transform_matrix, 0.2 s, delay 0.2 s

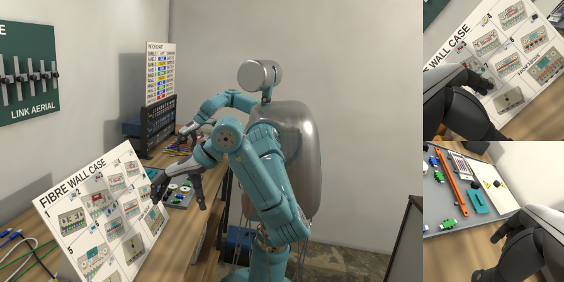R 457 -115 99, 2 1 -100, 83 56 2, 32, tips 15 14 125, 15 79 125, 6 44 74. L 272 541 199, 0 0 -100, -100 0 0, 96, tips 15 12 123, 21 -106 124, 4 -106 125. Base. Camera 79 1179 574, 18 -94 -30, -97 -22 8
right matrix: -0.559 0.829 0.022 0.457 0.829 0.559 0.009 -0.115 -0.005 0.023 -1.000 0.099; gripper: 0.032; thumb: 0.015 0.014 0.125; index: 0.015 0.079 0.125; middle: 0.006 0.044 0.074
left matrix: 0.000 -1.000 -0.001 0.272 -1.000 0.000 0.001 0.541 -0.001 0.001 -1.000 0.199; gripper: 0.096; thumb: 0.015 0.012 0.123; index: 0.021 -0.106 0.124; middle: 0.004 -0.106 0.125
base: 0.000 0.000 0.000

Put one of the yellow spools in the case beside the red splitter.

right matrix: -0.661 0.750 0.016 0.445 0.750 0.661 0.000 -0.013 -0.010 0.012 -1.000 0.099; thumb: 0.016 0.014 0.125; index: 0.015 0.080 0.125
left matrix: -0.001 -1.000 0.000 0.271 -1.000 0.001 0.000 0.541 0.000 0.000 -1.000 0.199
